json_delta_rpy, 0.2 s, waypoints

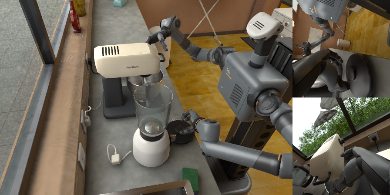R 470 -263 289, 18 90 -39, 97 -23 -7, 96, tips 17 -13 122, 29 106 123, 6 107 125, -18 107 121. L 398 101 77, 48 -38 -79, 49 86 -12, 66, tips 16 -6 123, 27 -88 125, 6 -88 124, -13 -40 67. Camera 694 694 829, -14 -73 -67, -98 18 1

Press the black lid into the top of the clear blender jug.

{"right": {"position": {"x": 0.1, "y": 0.2, "z": 0.0}}, "left": {"position": {"x": 3.9, "y": -1.6, "z": -13.1}, "rotation": {"roll": 0.5, "pitch": -0.1, "yaw": 0.5}, "grip": 0.61, "thumb": {"thumb_x": 0.0, "thumb_y": -3.5, "thumb_z": 0.0}, "index": {"index_x": 0.0, "index_y": 3.7, "index_z": 0.0}, "middle": {"middle_x": 0.0, "middle_y": 3.5, "middle_z": 0.0}, "ring": {"ring_x": 0.0, "ring_y": 0.0, "ring_z": 0.1}}}
